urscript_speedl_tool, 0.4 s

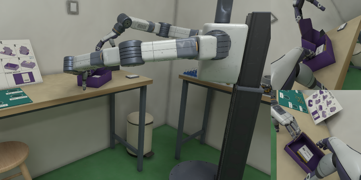R -169 175 1246, 1 100 1, -100 1 1, 96, tips 16 -12 123, 21 106 124, 4 106 125, -12 107 121, -28 105 102. L -266 312 1104, 3 89 46, -5 46 -89, 96, tips 15 12 123, 21 -106 124, 4 -107 125, -13 -107 122, -28 -103 103. Camera 1186, 1 31 95, 100 -3 0

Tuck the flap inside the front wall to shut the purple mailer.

speedl(in_tool([0.000, 0.000, 0.000, 0.00, 0.00, 0.00]), a=5) # right
rq_move(0) # right
set_thumb([0.000, 0.000, 0.000]) # right
set_index([0.000, 0.000, 0.000]) # right
set_middle([0.000, 0.000, 0.000]) # right
set_ring([0.000, 0.000, 0.000]) # right
set_little([0.000, 0.000, 0.000]) # right
speedl(in_tool([-0.009, 0.015, 0.018, 0.00, 0.00, 0.00]), a=5) # left
rq_move(0) # left
set_thumb([0.000, 0.000, 0.000]) # left
set_index([0.000, 0.000, 0.000]) # left
set_middle([0.000, 0.000, 0.000]) # left
set_ring([0.000, 0.000, 0.000]) # left
set_little([0.000, 0.000, 0.000]) # left
